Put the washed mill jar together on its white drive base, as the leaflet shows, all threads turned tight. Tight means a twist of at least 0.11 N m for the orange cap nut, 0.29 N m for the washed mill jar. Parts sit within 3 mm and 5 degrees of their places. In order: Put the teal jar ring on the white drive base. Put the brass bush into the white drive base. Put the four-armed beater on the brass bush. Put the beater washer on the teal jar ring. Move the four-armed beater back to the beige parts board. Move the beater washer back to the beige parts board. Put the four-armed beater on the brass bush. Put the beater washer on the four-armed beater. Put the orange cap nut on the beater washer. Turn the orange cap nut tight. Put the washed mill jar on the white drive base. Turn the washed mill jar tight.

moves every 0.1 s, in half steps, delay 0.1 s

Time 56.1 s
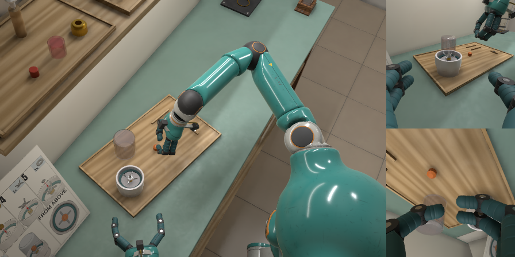C555 R500802448465594500529511405014t500484630i512515630m488515631e575746503 L484801377481517597598500520108t500563645i512438647m488438647e540794260

R568520575508480480500
R563526576503482471500
R560534573498484465500
R556548566497486463500
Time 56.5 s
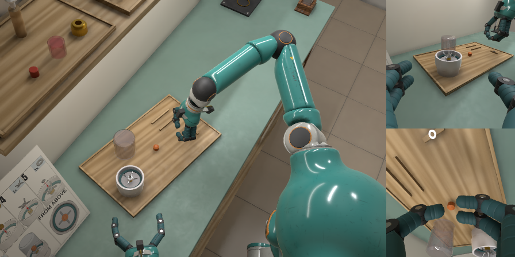C555 R515807464480598500545509411014t500484630i512515630m488515631e590739505 L484801377481517597598500520108t500563645i512438647m488438647e540794260

R547558557497488468500
R530558536498492479500
R515552517500496487500
R505532504
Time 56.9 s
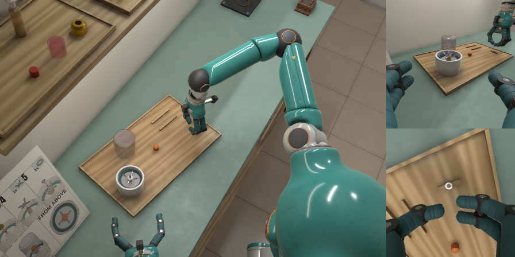C555 R524817474499600497552498414014t500484630i512515630m488515631e590739505 L484801377481517597598500520108t500563645i512438647m488438647e540794260

hold
R500500500
hold
R500502500
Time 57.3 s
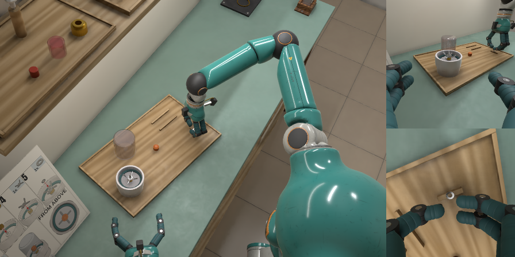C555 R524821474502600497552497415014t500484630i512515630m488515631e589741505 L484801377481517597598500520108t500563645i512438647m488438647e540794260

R504510503
R509518504
R508516503
R503512501
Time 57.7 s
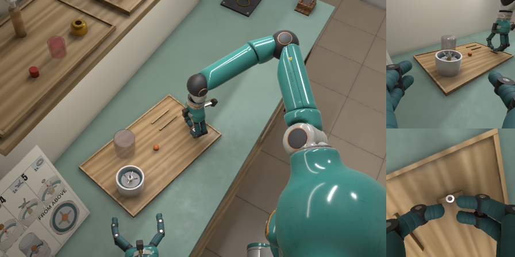C555 R525823475502600497552497415014t500484630i512515630m488515631e589741505 L484801377481517597598500520108t500563645i512438647m488438647e540794260

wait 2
R500500500
hold
Rt500504500i500496500m500496500
Rt500505500i500495500m500495500
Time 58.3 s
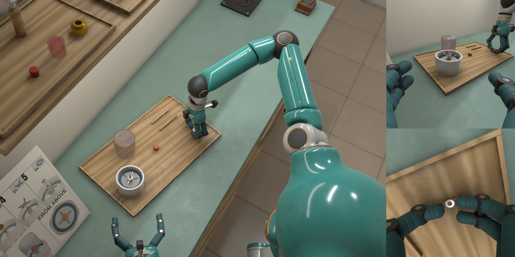C555 R526825475502600497552497415014t500484630i512515630m488515631e589741505 L484801377481517597598500520108t500563645i512438647m488438647e540794260

Rt500505500
Rt500501499i500499499m500499499
Rt500501498i500499499m500499499
Rt500500499i500499500m500499500
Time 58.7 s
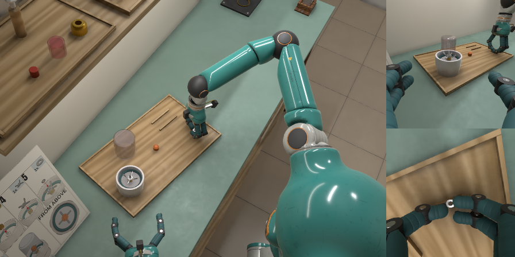C555 R526825475502600497552497415005t500488630i512511630m488510631e589741505 L484801377481517597598500520108t500563645i512438647m488438647e540794260

Rt500501500m500498500
Ri500499500
Rt500501500i500499500
Rt500500501m500501501
Ri500500501
hold
R500498500
R500492500
R500486500
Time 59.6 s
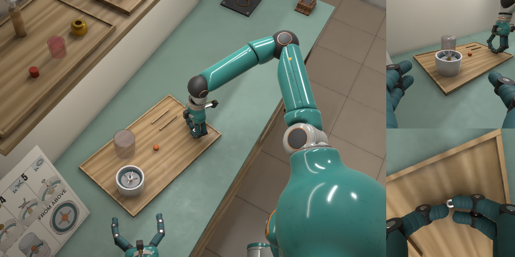C555 R526824475502600497552497415003t500489629i512510631m488510631e589741505 L484801377481517597598500520108t500563645i512438647m488438647e540794260

R500484500498500501500
R500490500
hold
hold
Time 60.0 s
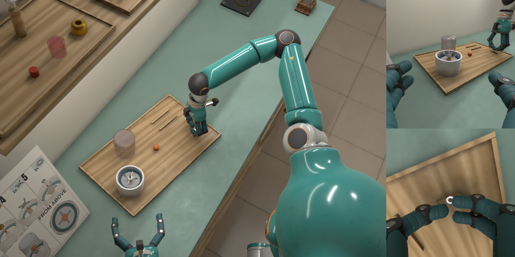C555 R526822475501600497552497415003t500489630i512510631m488510631e590740505 L484801377481517597598500520108t500563645i512438647m488438647e540794260

R497500499t500496500i500504500m500504500
R497502499502500499500t500495500i500505500m500505500
hold
R500504500
R502506499
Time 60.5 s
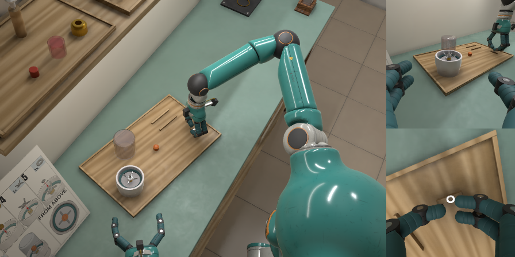C555 R525822475502600498552497415012t500485630i512514631m488514631e589741505 L484801377481517597598500520108t500563645i512438647m488438647e540794260

R502510499
R500510500
R500508500
R500506500
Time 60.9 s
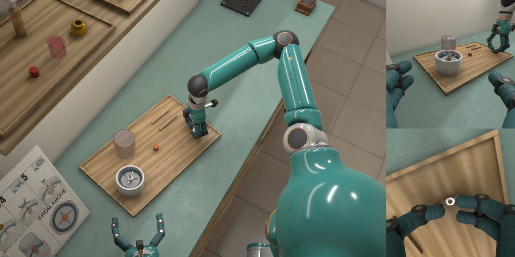C555 R525824475502600498552497415013t500484630i512515631m488514631e589741505 L484801377481517597598500520108t500563645i512438647m488438647e540794260

R500504500
hold
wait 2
R501500502
hold
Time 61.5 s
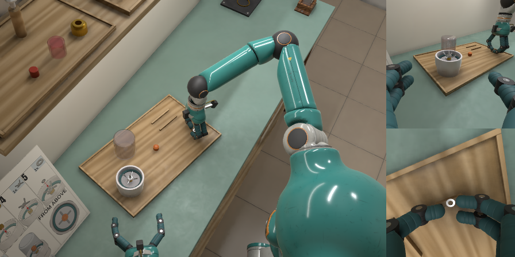C555 R525825475502600497552497415013t500484630i512515631m488514631e589742505 L484801377481517597598500520108t500563645i512438647m488438647e540794260

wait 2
Rt500502499i500499499m500499499
Rt500503499i500498499m500498499
Rt500504500i500496500m500496500
Rt500501500i500499500m500499500
Rt500501500i500499500m500499500
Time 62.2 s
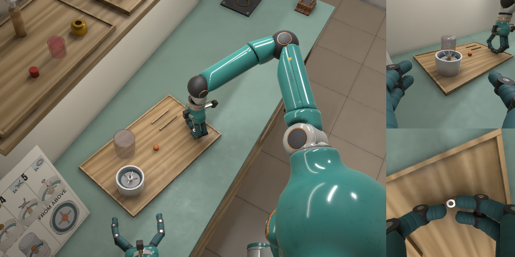C555 R525825475502600497552497415009t500487629i512513630m488513630e589741505 L484801377481517597598500520108t500563645i512438647m488438647e540794260

Rt500499500
Rt500501499i500498499m500498499
Rt500502500i500497500m500498500
Rt500501500i500499500m500499500
Rt500501500i500499500m500499500
hold
Rt500501500i500499500
Rt500500501
Rt500501500m500499500
Rt500499500m500501500
Rt500500501m500500501
hold
Rt500505500i500495500m500495500
Rt500505500
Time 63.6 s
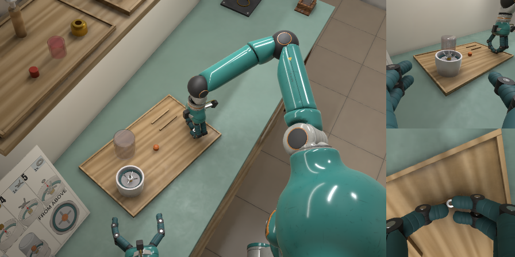C555 R525825475502600498552497415003t500489630i512509630m488510631e589741505 L484801377481517597598500520108t500563645i512438647m488438647e540794260

Rt500505500m500495500
Rt500501499i500499499m500499499
Rt500501498i500499499m500499499
Rt500501498m500498499
Rt500502500i500499500
R500498500503500501500t500501500m500499500
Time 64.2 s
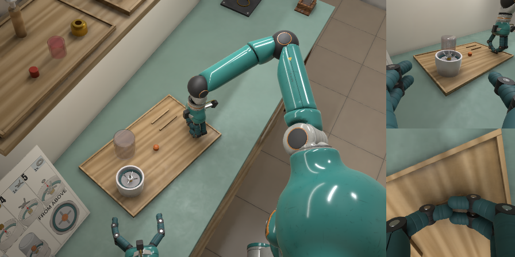C555 R525825475502600497552497415000t500494628i512505630m488505630e589741505 L484801377481517597598500520108t500563645i512438647m488438647e540794260

R502494499506500504500
R501494497507500505500
R499496498
hold
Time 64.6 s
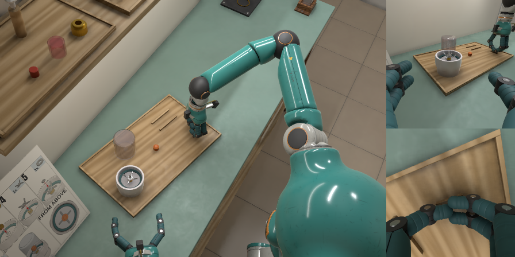C555 R526824475499600501552501415000t500494629i512505630m488505630e589741505 L484801377481517597598500520108t500563645i512438647m488438647e540794260

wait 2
Rt500500499i500501500m500501500
Rt500495500i500505500m500505500
Rt500491501i500509501m500509501
Rt500490501i500510501m500510501
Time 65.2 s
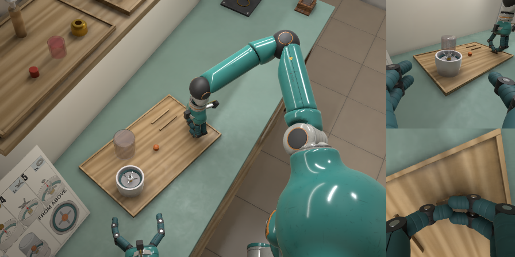C555 R525824475499600501552502415000t500493628i512506630m488506630e589741505 L484801377481517597598500520108t500563645i512438647m488438647e540794260

hold
Ri500504500m500504500
hold
hold
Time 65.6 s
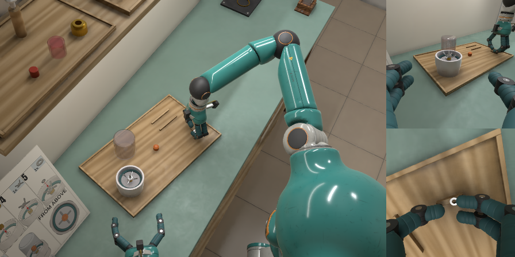C555 R525824475499600501552502415015t500483629i512516631m488516631e589741505 L484801377481517597598500520108t500563645i512438647m488438647e540794260

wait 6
R504500495t500502499i500499499m500499499
R505500493t500503499i500498499m500498499
R504500495t500502500i500499500m500499500
R502502499t500501500i500499500m500499500
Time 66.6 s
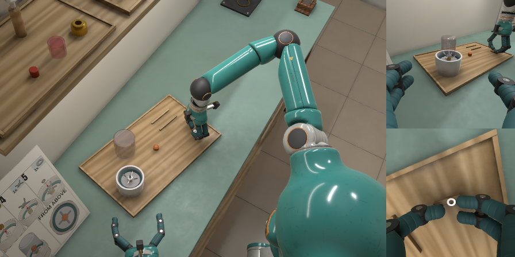C555 R526824474499600501552502415013t500485629i512515630m488515630e590741505 L484801377481517597598500520108t500563645i512438647m488438647e540794260

R500506500t500501500i500499500m500499500
R500508500t500499500
hold
hold
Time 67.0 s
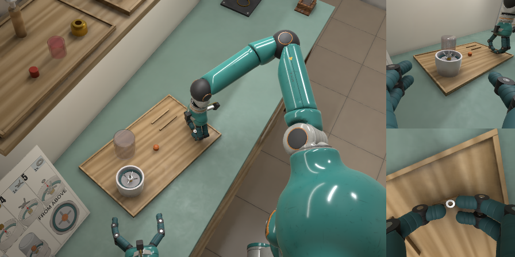C555 R526825474499600501552501415012t500485629i512514630m488514630e590741505 L484801377481517597598500520108t500563645i512438647m488438647e540794260

hold
R499500498
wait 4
Rt500502500i500499500m500499500
Rt500503501i500497501m500497501
Rt500501500i500499500m500499500
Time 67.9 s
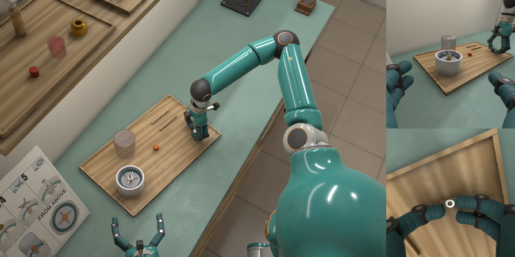C555 R526825474499600501552502415011t500485629i512514630m488513630e589741505 L484801377481517597598500520108t500563645i512438647m488438647e540794260

Rt500501499i500499499m500499499
Rt500500499i500499500m500499500
Rt500502500i500498500m500498500
Rt500501500
Rt500502501i500498500
Rt500501500i500499500
Rt500501501
Rt500501500i500499500m500499500
hold
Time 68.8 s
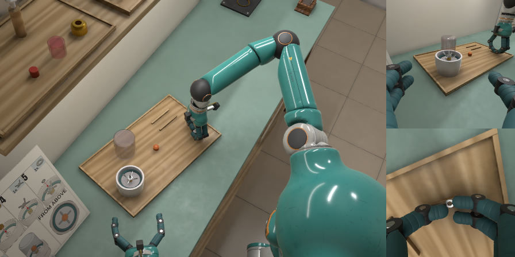C555 R526825474499600501552502415004t500489629i512510630m488510630e589741505 L484801377481517597598500520108t500563645i512438647m488438647e540794260

Rt500501499i500498499
Rm500499500
hold
Rt500500501i500501501m500500501
R500500500497500499500t500494501i500506501m500506500
R498498501494500496500m500506500
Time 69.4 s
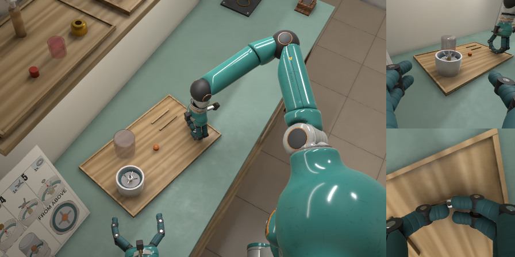C555 R526825474499600501552502415002t500490628i512509630m488509630e589741505 L484801377481517597598500520108t500563645i512438647m488438647e540794260

R499496503494500496500m500505500
hold
Ri500501500
R500502500
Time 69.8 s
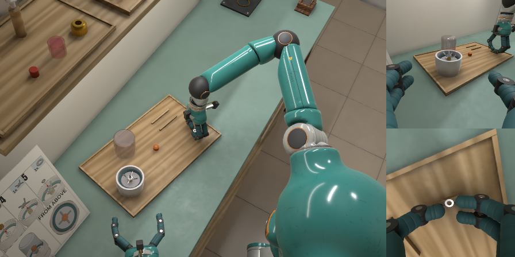C555 R526824474501600498552498415013t500484629i512514631m488515630e589741505 L484801377481517597598500520108t500563645i512438647m488438647e540794260

R500504500
R500504500
R500504500
hold
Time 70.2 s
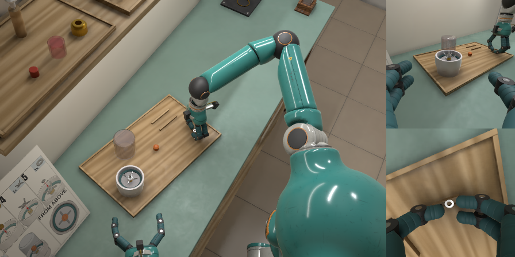C555 R526825474501600498552498415014t500484629i512515631m488515630e589741505 L484801377481517597598500520108t500563645i512438647m488438647e540794260

hold
Rt500504500i500496500m500496500
Rt500505500i500495500m500495500
hold
Rt500501499i500499499m500499499
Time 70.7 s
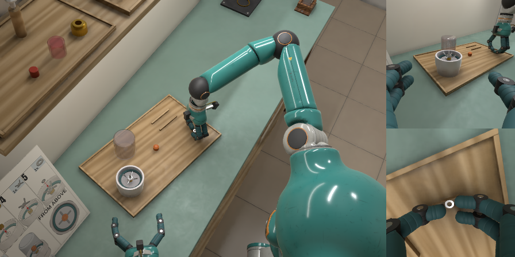C555 R526825474501600498552498415008t500487629i512512631m488512631e589741505 L484801377481517597598500520108t500563645i512438647m488438647e540794260

Rt500501499i500499499m500499499
hold
Rt500501500
hold
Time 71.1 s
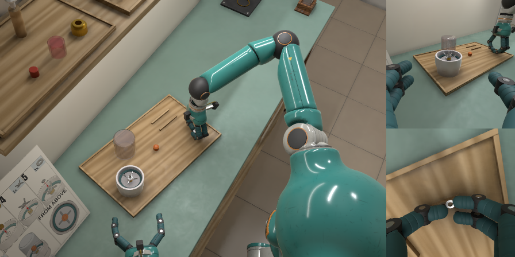C555 R526825474501600498552498415005t500488628i512511630m488510630e589741505 L484801377481517597598500520108t500563645i512438647m488438647e540794260

hold
hold
R500498500
hold
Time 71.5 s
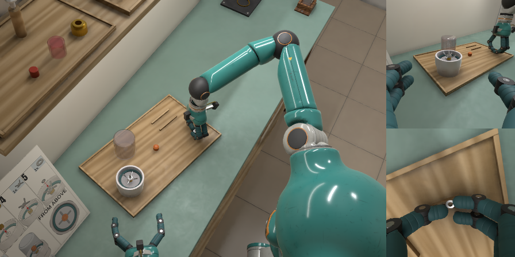C555 R526825474501600498552498415005t500488629i512511630m488510630e589741505 L484801377481517597598500520108t500563645i512438647m488438647e540794260

R500496500
R500496500
R500492500
R500488500
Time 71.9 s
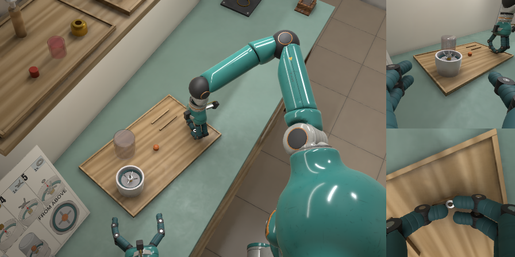C555 R526824474501600498552498415005t500488629i512511630m488510630e589741505 L484801377481517597598500520108t500563645i512438647m488438647e540794260

R500486500
R500492500
hold
hold
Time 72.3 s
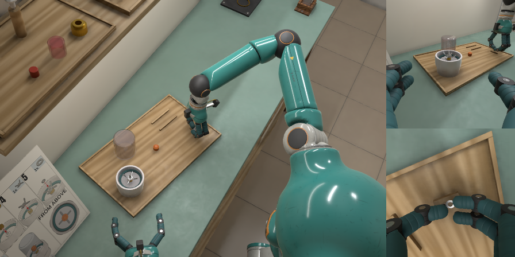C555 R526822474501600498552498415005t500488629i512511630m488510630e590740505 L484801377481517597598500520108t500563645i512438647m488438647e540794260

R495474494
R486448487
R471432470499500498500
R458434452
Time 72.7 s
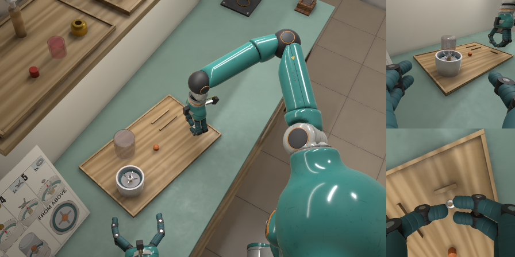C555 R524815472501600498552498415005t500488629i512511630m488510630e590740505 L484801377481517597598500520108t500563645i512438647m488438647e540794260

R444444439e428530492
R436456432
R431466427498500501500
R433476426497500499500
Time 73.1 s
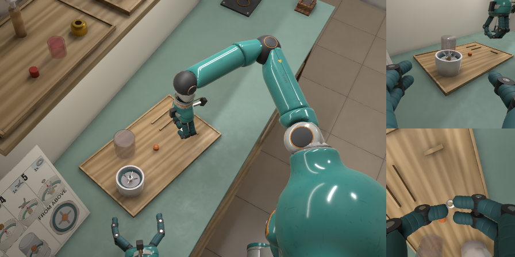C555 R512803459501600498552498415005t500488629i512511630m488510630e576746503 L484801377481517597598500520108t500563645i512438647m488438647e540794260

R431482425
R430488424
R430492424500500500500
R430496424
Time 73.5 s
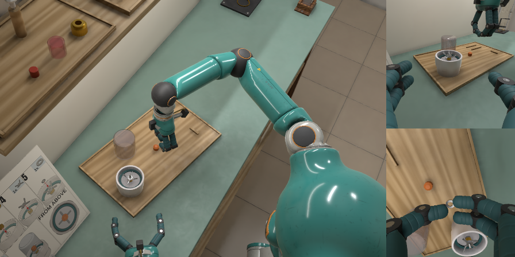C555 R495799440502600497552497415005t500488629i512511630m488510630e550754490 L484801377481517597598500520108t500563645i512438647m488438647e540794260

R430502424500500500500i500499500
R431508425
R431514427
R437522433e448506428
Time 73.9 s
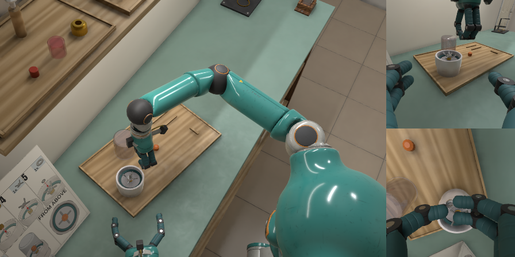C555 R482800426502600498552497415005t500488629i512511630m488510630e538756478 L484801377481517597598500520108t500563645i512438647m488438647e540794260

R456532453
R476534474
R490524489
hold
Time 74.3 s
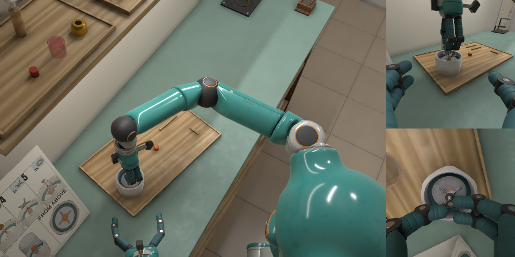C555 R474806417502600498552497415005t500488629i512511630m488510630e530759467 L484801377481517597598500520108t500563645i512438647m488438647e539794260

hold
R501500502
hold
R499504503
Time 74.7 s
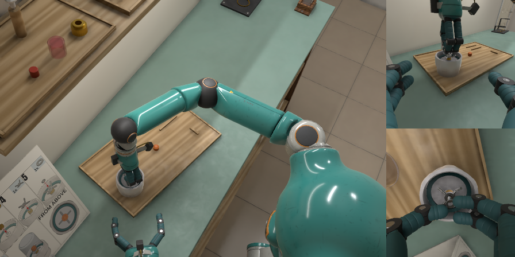C555 R474806417501600498552497415005t500488629i512511630m488510630e530759466 L484801377481517597598500520108t500563645i512438647m488438647e540794260

R499508503
R501510502
R501510502
R500508500
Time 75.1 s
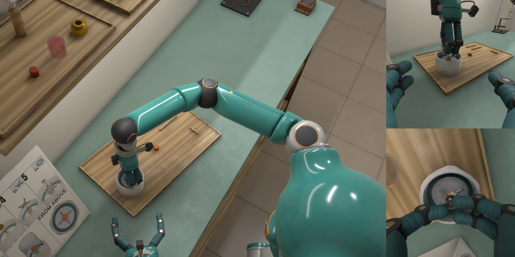C555 R474808417501600498552497415005t500488629i512511630m488510630e530760467 L484801377481517597598500520108t500563645i512438647m488438647e540794260

R500508500
hold
hold
hold
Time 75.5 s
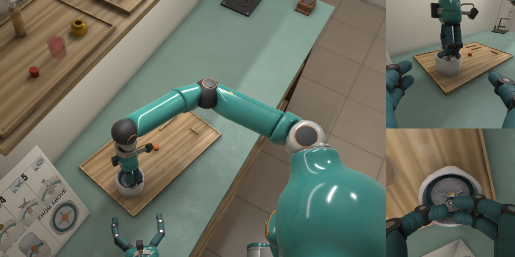C555 R474809417501600498552497415005t500488629i512511630m488510630e530761467 L484801377481517597598500520108t500563645i512438647m488438647e540794260

hold
Ri500499500
Rt500498500i500502500m500502500
Rt500497500i500503500m500503500
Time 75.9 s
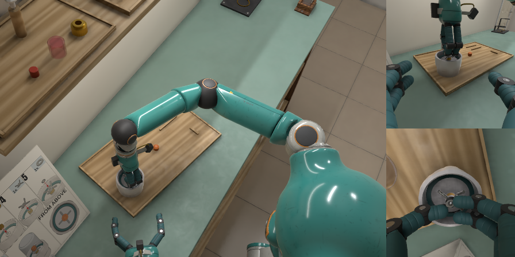C555 R474809417501600498552497415005t500488629i512511631m488510630e530761467 L484801377481517597598500520108t500563645i512438647m488438647e540794260

Rt500497500i500504500m500503500
Rt500497500m500503500
Rm500502501
Rt500499501
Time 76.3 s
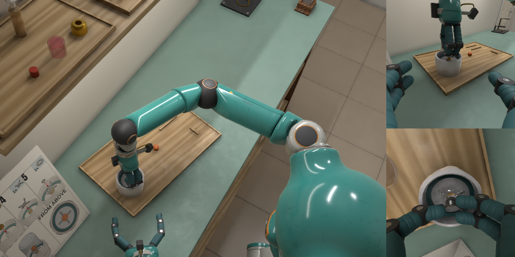C555 R474809417501600498552497415012t500485629i512515631m488514630e530761467 L484801377481517597598500520108t500563645i512438647m488438647e540794260

hold
Rm500501500
hold
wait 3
R500494500499512498500t500497500i500503500m500503500
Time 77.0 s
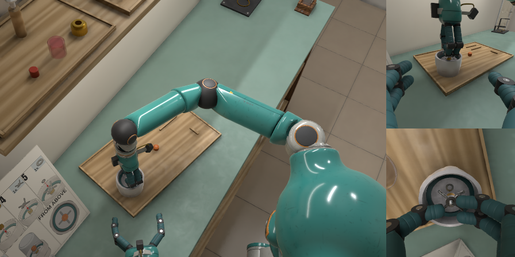C555 R474809417501600498552497415014t500484630i512515631m488515630e530761467 L484801377481517597598500520108t500563645i512438647m488438647e540794260

R500490500499524498500
R498490501499538498500
R498496501499550498500
R498502501499548498500
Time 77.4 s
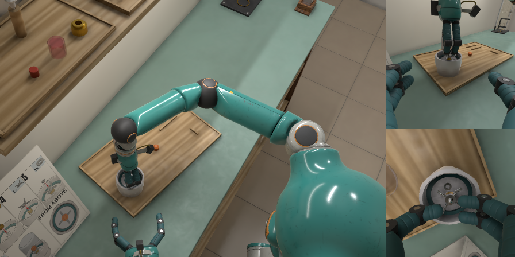C555 R473807418501600496533496406019t500481630i512518631m488518630e530760467 L484801377481517597598500520108t500563645i512438647m488438647e540794260

R500506500500540500500
R500508500500522500500
R500512500
R500516500
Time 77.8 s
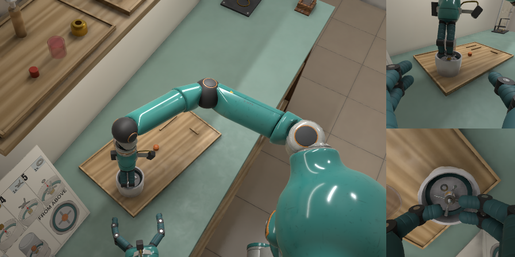C555 R473809418500600496510496401019t500481630i512518631m488518630e530761468 L484801377481517597598500520108t500563645i512438647m488438647e540794260

R500514500500500500500
R500508500
hold
hold
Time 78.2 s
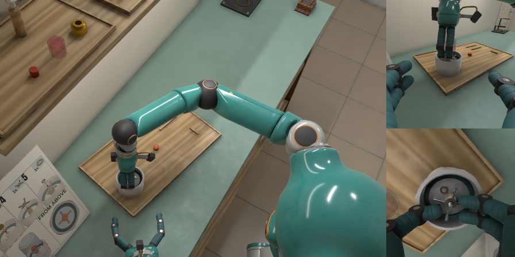C555 R473811418500600496510496401019t500481630i512518631m488518630e531763468 L484801377481517597598500520108t500563645i512438647m488438647e540794260

Rt500506500i500496500m500496500
Ri500495500m500495500
Rt500506500i500495500
Rt500504500i500495500m500495500
Rt500499500i500499500m500499500
